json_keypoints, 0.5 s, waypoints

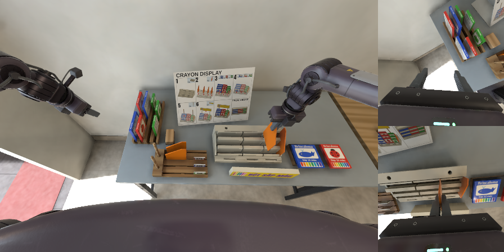R 481 -371 199, -1 0 -100, -1 -100 0, 3. L 511 397 291, 38 1 -93, -53 -82 -22, 66. Base. Head 0 57. Camera 126 0 769, 54 0 -84, 0 -100 0
{"right": {"points": [481.8, -371.6, 319.3, 481.1, -359.6, 199.3, 480.8, -382.9, 199.3]}, "left": {"points": [465.9, 396.5, 401.9, 488.8, 361.9, 281.3, 534.2, 432.6, 300.4]}, "base": [0.0, 0.0, 0.000], "head": [0.001, 0.999]}

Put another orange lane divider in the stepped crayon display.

{"right": {"points": [482.8, -371.6, 265.1, 482.1, -361.0, 145.2, 481.8, -381.3, 145.1]}, "left": {"points": [465.8, 396.6, 401.9, 488.7, 362.0, 281.3, 534.1, 432.7, 300.4]}, "base": [0.0, 0.1, 0.000]}
